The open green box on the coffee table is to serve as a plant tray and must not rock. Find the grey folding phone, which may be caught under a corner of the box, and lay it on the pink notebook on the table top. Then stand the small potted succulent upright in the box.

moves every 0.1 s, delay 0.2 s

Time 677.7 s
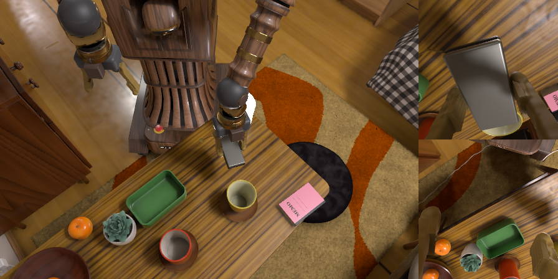C563 R441653364500600500600500493100e420570431 L520693339502599483599501516049e554592401

L563500466499543499500e536543492
L564501466499543499500
L564502466499542500500
L564508466499540500500
L561517467499538500500
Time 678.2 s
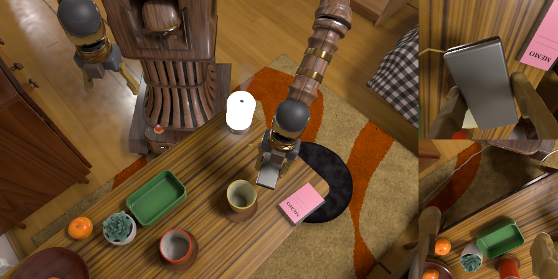C563 R441653364500600500600500493100e420570431 L546693324492599485589500455049e576611402

L553534471499534499500
L542548477499529499500
L526557485499519499500
L514557491
L504547495
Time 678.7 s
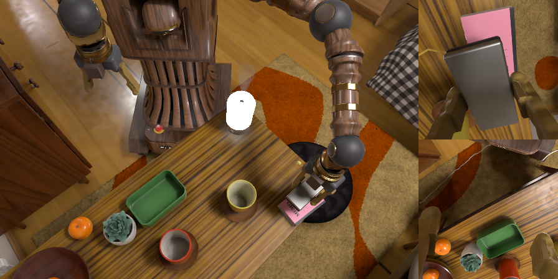C563 R441653364500600500600500493100e420570432 L568707313486599490560501420049e574633393

L500534497
L499519499
hold
hold
hold
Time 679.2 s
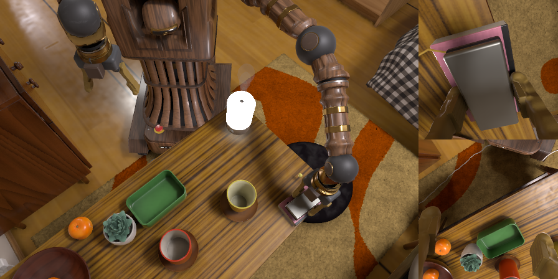C563 R441653364500600500600500493100e420570431 L569721312486598489558499418049e570643390

hold
hold
hold
L500501501
hold
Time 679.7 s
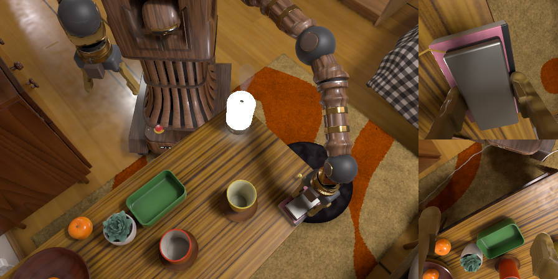C563 R441653364500600500600500493100e420570431 L569721312486599489558499418049e570643390

hold
L500501501
hold
hold
hold
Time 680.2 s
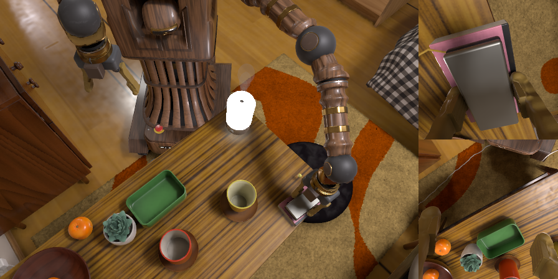C563 R441653364500600501600500493100e420570431 L569721312486599489558499418049e570642390

L500502500500500500521
hold
hold
hold
L501501501
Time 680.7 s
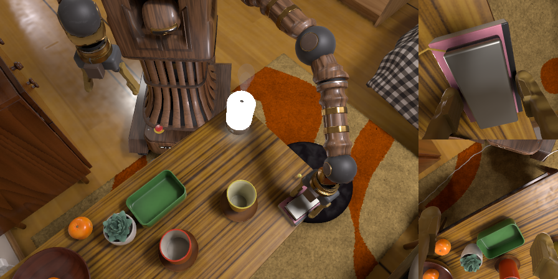C563 R441653364500600500600500493100e420570431 L568721312487599489558499418071e570643390

hold
hold
hold
hold
Re468505484
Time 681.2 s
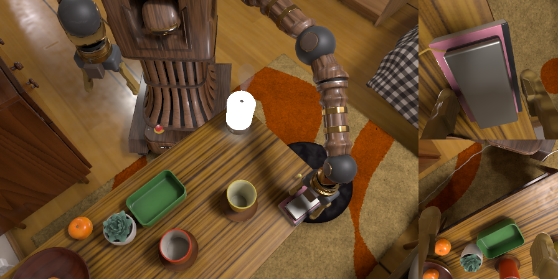C563 R441653364500600500600500493100e420570431 L569721312487599489558499418071e570643390

Re453508477
Re442513472
Re439517470 L500502501
Re440522470
Re442526470
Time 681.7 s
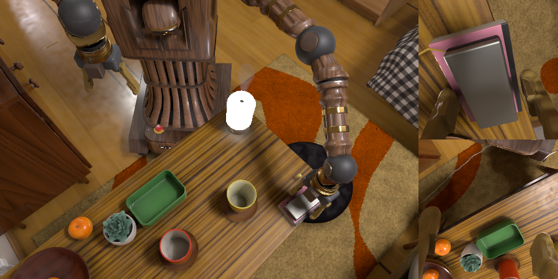C563 R441653364500600501600500493100e409572426 L569721312487599489558499418071e570643390

Re444530470
R501501499e448533470 L501500501
R501509488497501501500e461531473 L501488501
R501519474493502501500e477527475 L501474501
R502532457488503502500e492525476 L502457501
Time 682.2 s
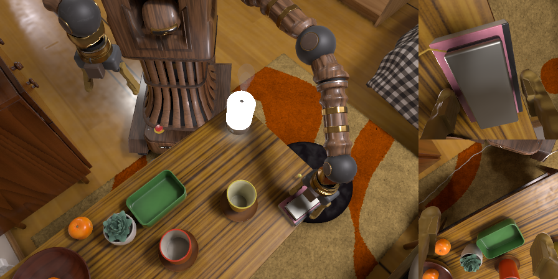C563 R441654363500600500600500493100e394581416 L569720312487599489558499418070e571642390

R502541445483504503500e501524476 L504447503
R501546437478505503500e507525475 L510443508
R501548434475505504500e512525475 L517445513
R501548433473505504500e518527475 L525457518
R501548432473506504500e524531474 L528472520
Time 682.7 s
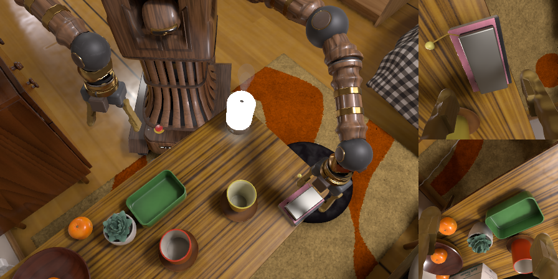C563 R441670340495597476599502486100e401588407 L571698314487598489558499418071e576628395

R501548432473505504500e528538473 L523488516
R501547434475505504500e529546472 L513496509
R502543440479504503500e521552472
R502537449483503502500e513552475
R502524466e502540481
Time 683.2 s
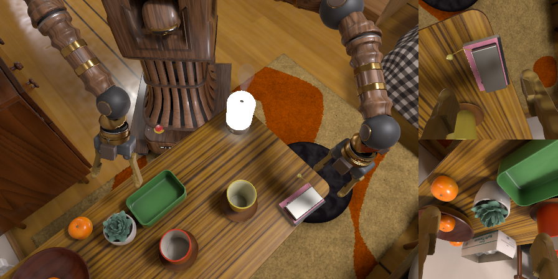C563 R441690312486583445597501477100e418603397 L579691319487598489558499418071e582624401

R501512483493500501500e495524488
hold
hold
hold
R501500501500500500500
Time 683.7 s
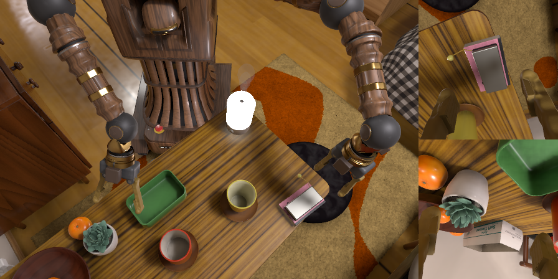C563 R441697303484576437597500476100e422611393 L579691319487599489558499418071e581624401

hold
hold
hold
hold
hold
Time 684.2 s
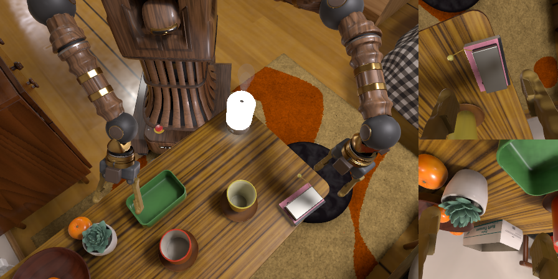C563 R441696303484576437597500476100e422611393 L579691319487599489558499418071e581624401

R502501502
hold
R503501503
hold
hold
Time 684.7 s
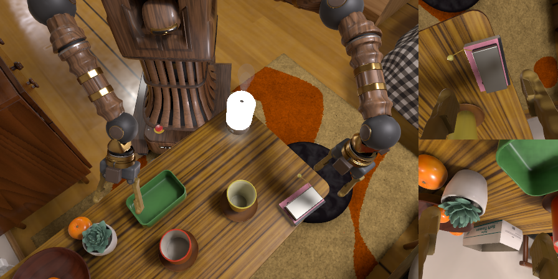C563 R441697303484576437597500476100e423611393 L579691319487599489558499418071e581624401

R501500501
hold
R497500496500498500500
R489501486500494500500
R481501475501489500500
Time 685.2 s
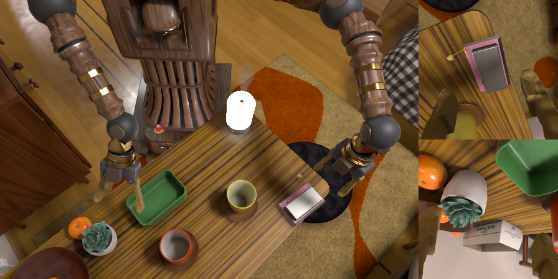C563 R441697303485576437597500476100e422611393 L579691319487599489558499418071e581624401

R475502468501484500500
R473503466501481500500
R473507466500480500500
R476516472500482500500
R482530482499487500500
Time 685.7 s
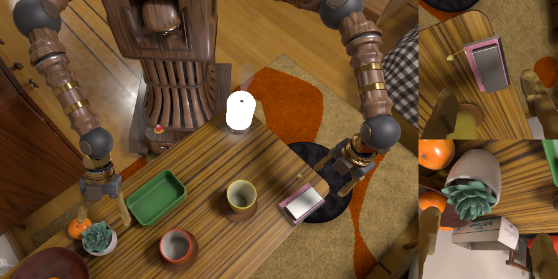C563 R431697290499577437600500498100e409621389 L579691319487599489558499418071e582624401

R490540493499492500500
R497543501
R501534504
R503521506500499500500
hold
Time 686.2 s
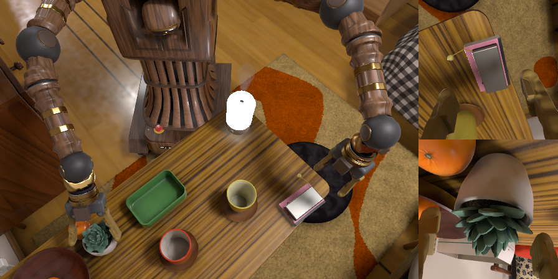C563 R426712284506577437599500510100e404637386 L579691319487599489558499418071e581624401

hold
hold
R503499506500500500486
hold
hold
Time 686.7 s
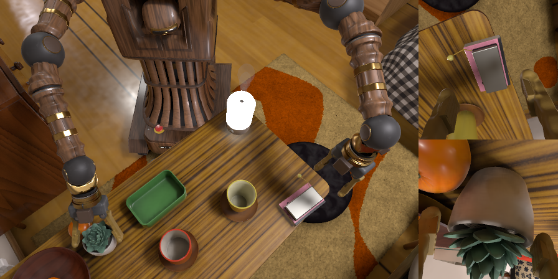C563 R426714284507577437599500511096e405639386 L579691319487599489558499418071e581624401

hold
hold
hold
R503499506500500500494
hold
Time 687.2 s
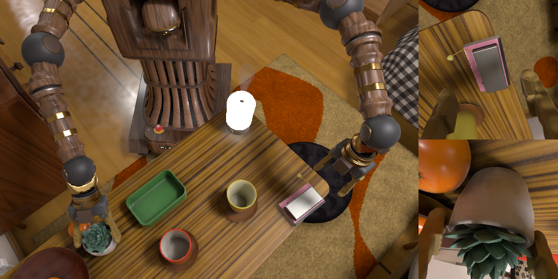C563 R426714284507577437599500511087e405639386 L579691319487599489558499418071e581624401

hold
hold
hold
hold
hold
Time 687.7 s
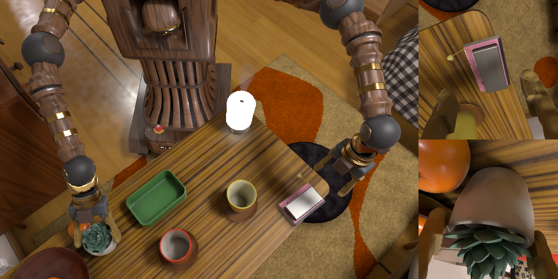C563 R426714284507577437599500511087e405639386 L579691319487599489558499418071e581624401

hold
hold
hold
R505484507
R509470510e484489502
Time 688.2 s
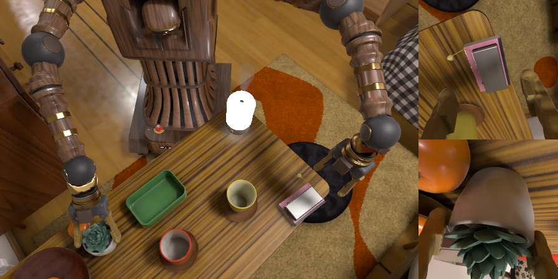C563 R426714284507577437599500511087e405639386 L579691319487599489558499418071e581624401

R518458517499497500500
R529459527499493500500
R538468534499490500500
R545478539500488500500
R549490542500486500500e492481505
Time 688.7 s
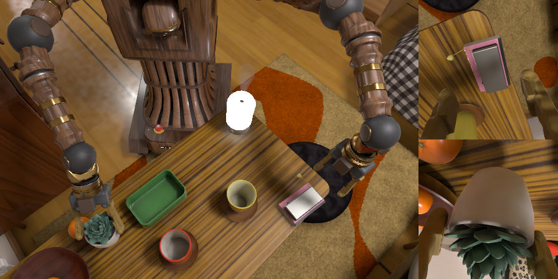C563 R433701290510577437599500516087e403623388 L579691319487599490558499418071e581625401

R550496543500485500500
R550500543500485500500
R549501542500486500500
R544502539500488500500
R537502534500491500500
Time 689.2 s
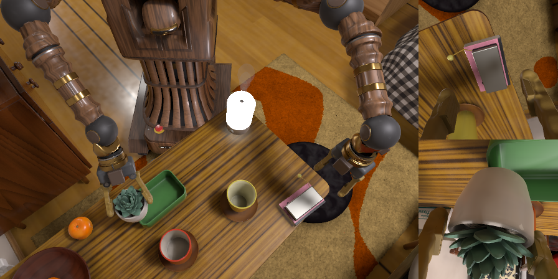C563 R453698306523576440593501536087e410611392 L579691319487599490558499418071e581624401

R523502523
hold
hold
hold
R500501504
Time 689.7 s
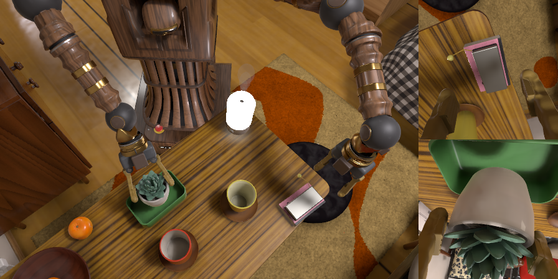C563 R463698314528576442590500544087e416608394 L579691319487599490558499418071e581624401

hold
hold
hold
R501512504e483515492
R501523503e485523489
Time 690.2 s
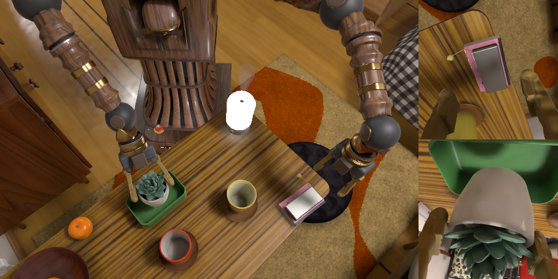C563 R462699314528576442590500544087e416608394 L579691319487599489558499418071e581624401

R500533502e484530487
R500534501e484533487
R500530502e483530489
R501524502e484526491
R501515502e486518494
